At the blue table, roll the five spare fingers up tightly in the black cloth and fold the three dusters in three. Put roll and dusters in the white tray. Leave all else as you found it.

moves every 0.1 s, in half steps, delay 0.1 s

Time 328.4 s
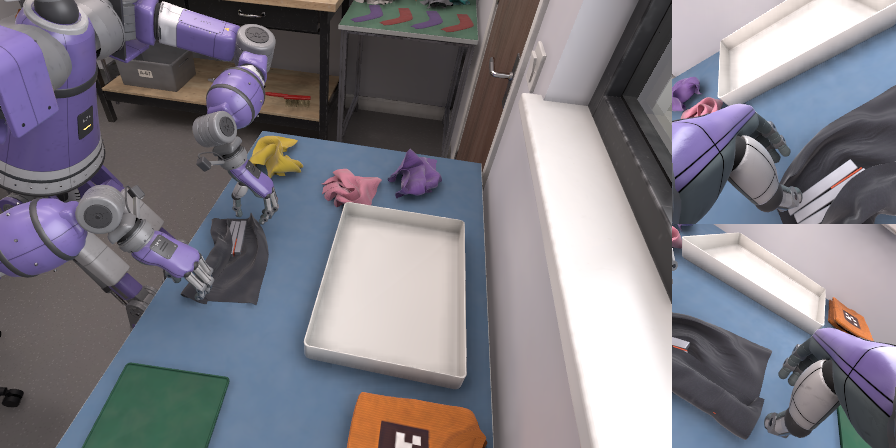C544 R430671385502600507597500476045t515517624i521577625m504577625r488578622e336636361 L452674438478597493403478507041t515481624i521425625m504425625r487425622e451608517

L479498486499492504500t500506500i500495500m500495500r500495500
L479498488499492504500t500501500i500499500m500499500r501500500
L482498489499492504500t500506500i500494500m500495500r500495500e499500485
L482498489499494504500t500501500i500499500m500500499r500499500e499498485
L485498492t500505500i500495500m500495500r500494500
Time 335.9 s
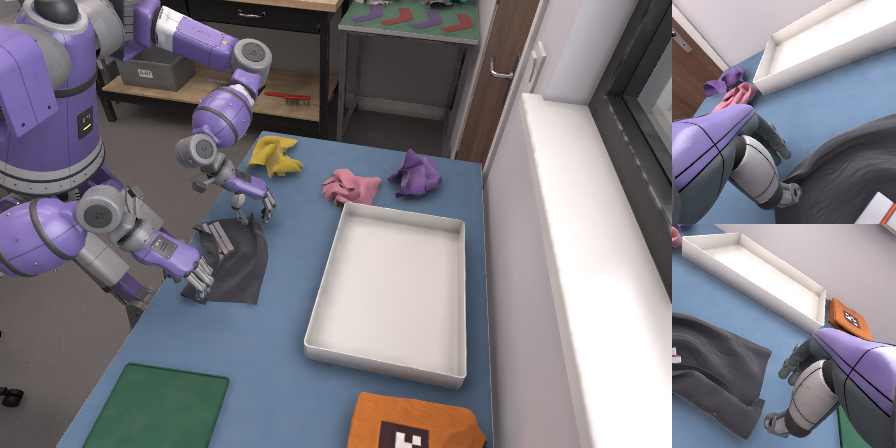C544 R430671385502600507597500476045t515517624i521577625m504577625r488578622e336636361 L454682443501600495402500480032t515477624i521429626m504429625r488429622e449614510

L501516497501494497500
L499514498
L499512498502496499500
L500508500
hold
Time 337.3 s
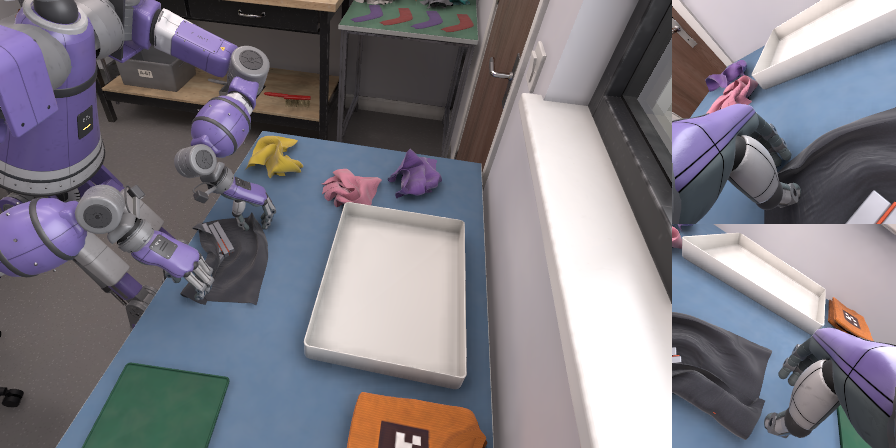C544 R430671385502600507597500476045t515517624i521577625m504577625r488578622e336636361 L454687443502600497403502475029t515476624i521432626m504432626r488432622e447617507

Lt500495500i500507500m500505500r500505500
Li500507500m500505500r500505500
Lt500494500i500507500m500505500r500506500
Lt500499500i500507500m500506500r500506500
Li500507500m500506500r500506500
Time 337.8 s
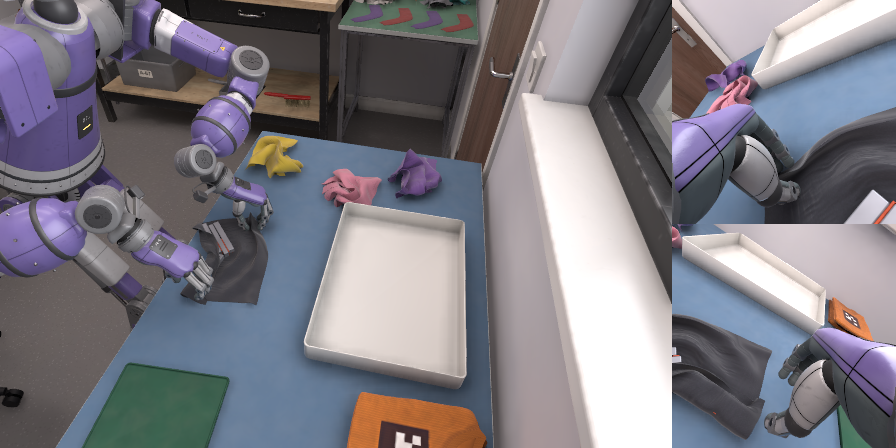C544 R430671385502600507597500476045t515517624i521577625m504577625r488578622e336636361 L453686442502600497403501475018t514475625i521443626m504440626r488440622e447617507

L503504501i500508499m500506500r500506500
Li500508498m500506500r500506500
Lm500506499r500506500
Lm500506499r500506500
Lt501489498i500502499m500502499
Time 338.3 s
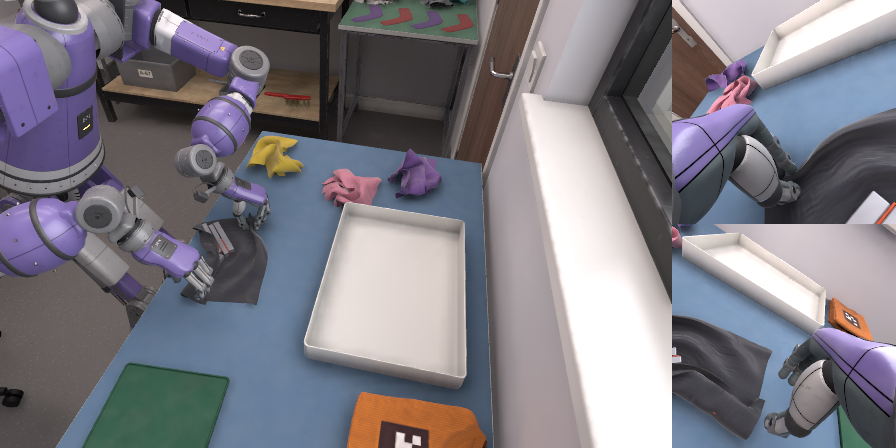C544 R430671385502600507597500476045t515517624i521577625m504577625r488578622e336636361 L454686442502600497403501475009t514476625i521453625m504450625r487450622e447617507

Lt503474492i499510495m500504497
Lt505461485i498517491m501508495
Lt505462482i497519489m501509495
L500504500i497520489
Lt505463482m500509496
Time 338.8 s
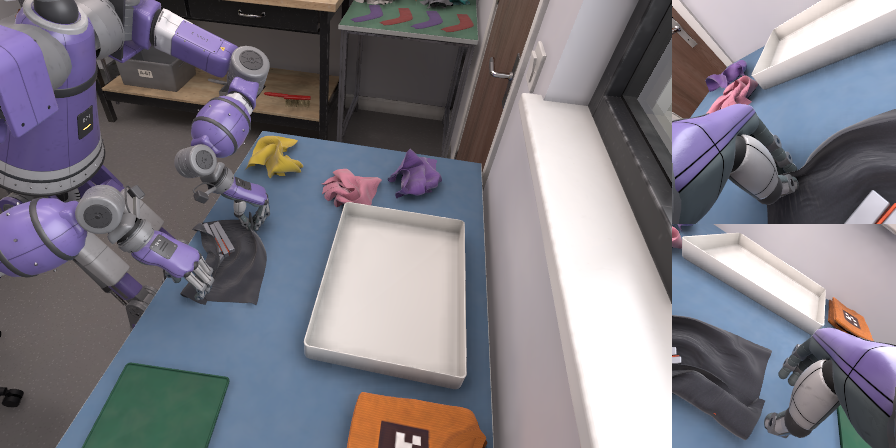C544 R430671385502600507597500476045t515517624i521577625m504577625r488578622e336636361 L454687442503600497403502475000t515468624i521454624m506452624r487453622e447617507

L501504502m499510495
Lt505462481i497521488
hold
Lm499510495
hold
Lt505461481
hold
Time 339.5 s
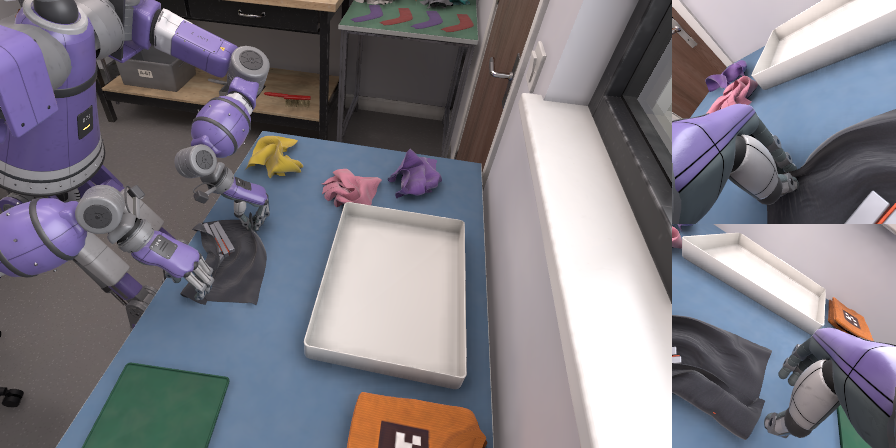C544 R430671385502600507597500476045t515517624i521577625m504577625r488578622e336636361 L454687442503600497403502475000t515468624i521454624m505453624r487453622e447617507

Lm500510494
hold
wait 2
Lm502510495
hold
hold
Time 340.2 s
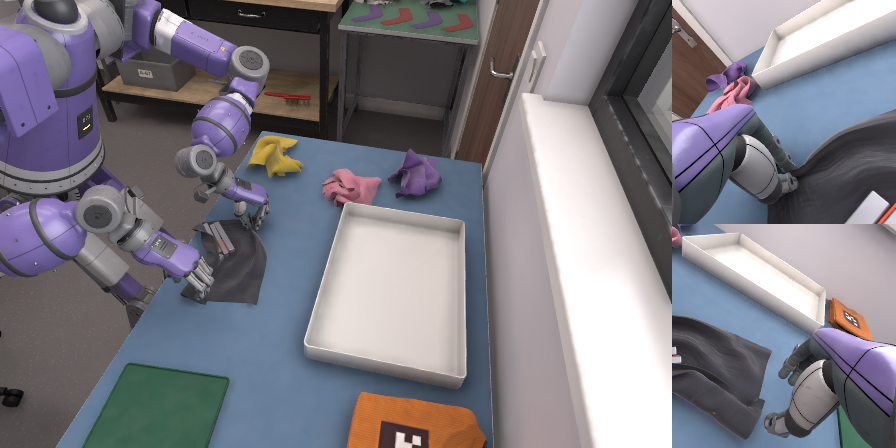C544 R430671385502600507597500476045t515517624i521577625m504577625r488578622e336636361 L454687442503600497403502475000t515468624i521454624m503454624r487453622e447617507

hold
hold
L501502502
L501500502
L500498500
L500498500
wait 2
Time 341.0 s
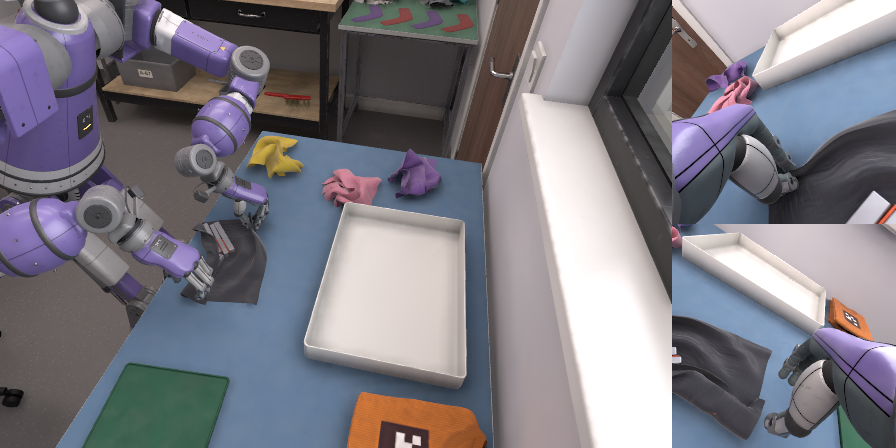C544 R430671385502600507597500476045t515517624i521577625m504577625r488578622e336636361 L454686443503600497403502475000t515468624i521453624m505454625r487453622e447617507

hold
L503498501
L504496501
L509492501
L511490501
L513492502
L511496503
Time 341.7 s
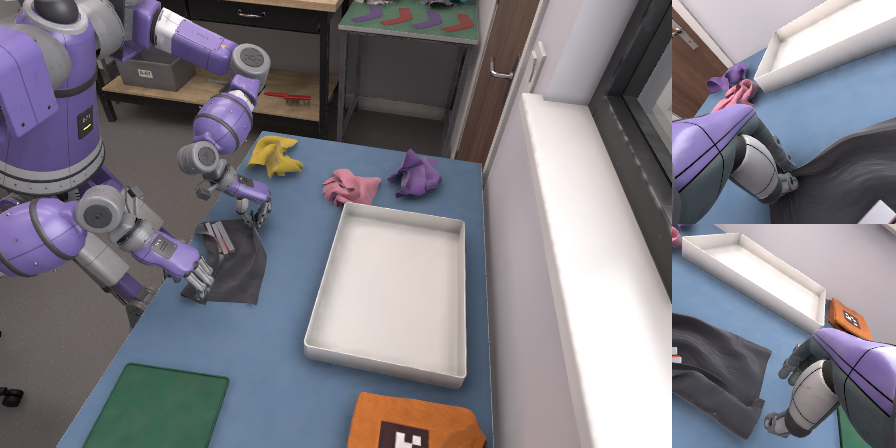C544 R430671385502600507597500476045t515517624i521577625m504577625r488578622e336636361 L456684443503600497403502475000t515468624i521453624m505454625r487453622e448616508

L511500503
L511500501500502500500
L511500501
L511500501500502500500
L509500503500502500500
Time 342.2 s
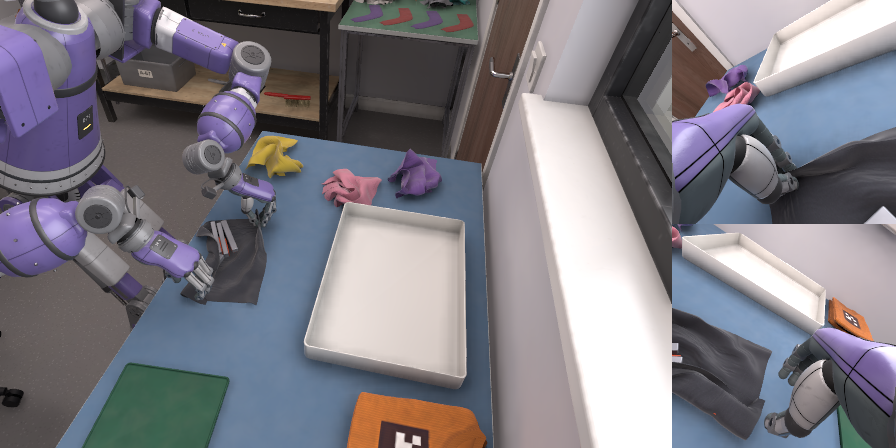C544 R430671385502600507597500476045t515517624i521577625m504577625r488578622e336636361 L459684443503600497403502476000t515468624i521453624m505454625r487453622e448615509

L509500503500504500500
L509500503500504500500
L511500501499504498500
L511498501499504498500
L509498501500506500500
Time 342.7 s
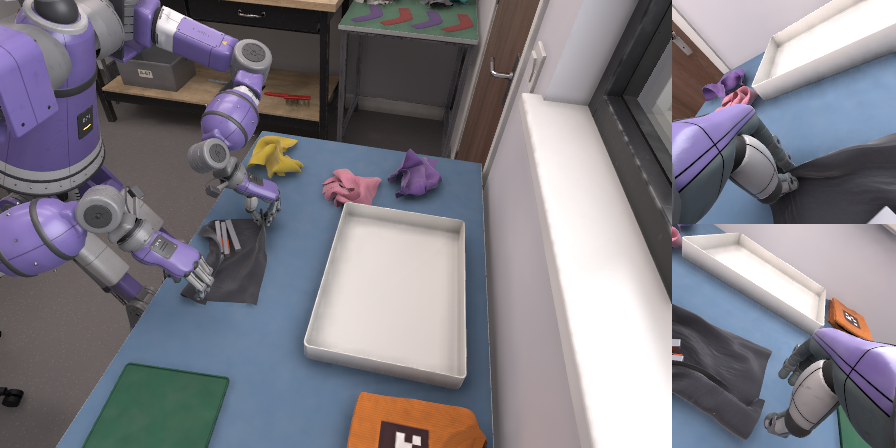C544 R430671385502600507597500476045t515517624i521577625m504577625r488578622e336636361 L461684443503600497402502480000t515468624i521453624m505454625r487453622e448615511

L509500501500506500500
L509500503502506499500
L509500503501506497500
L509500501499508498500
L507500502500508500500
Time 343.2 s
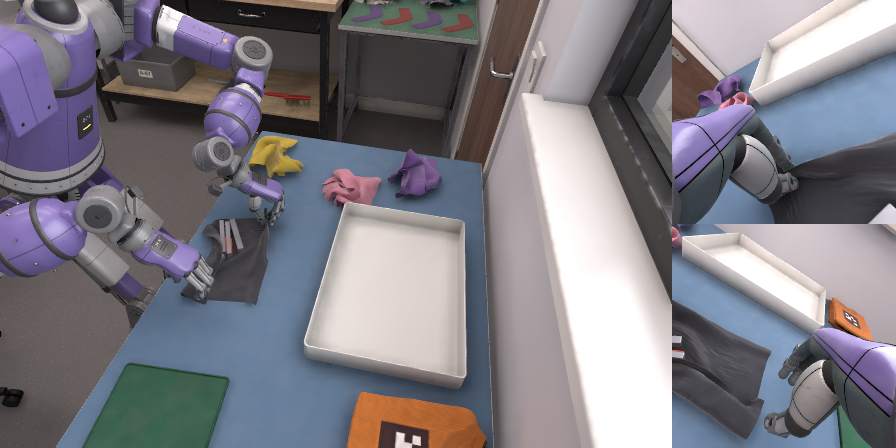C544 R430671385502600507597500476045t515517624i521577625m504577625r488578622e336636361 L463684444504600497401503485000t515468624i521453624m505454625r487453622e449613512

L508498504500508500500e504488507
L507500502500508500500
L507500502500508500500
L507500502500510500500
L507500502499510498500
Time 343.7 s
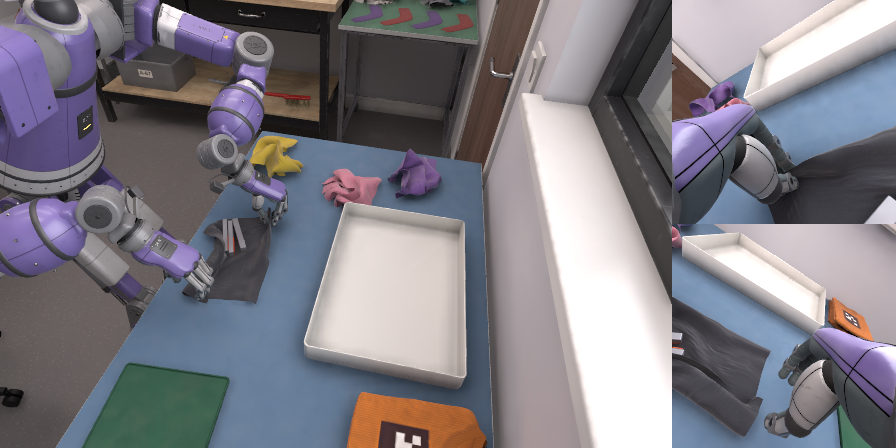C544 R430671385502600507597500476045t515517624i521577625m504577625r488578622e336636361 L465684444503600497400503493000t515468624i521453624m505454625r487453622e450611514

L507500502499510498500
L506500500500510500500
L504500501500512500500
L505500503499512498500
L503500503499512498500
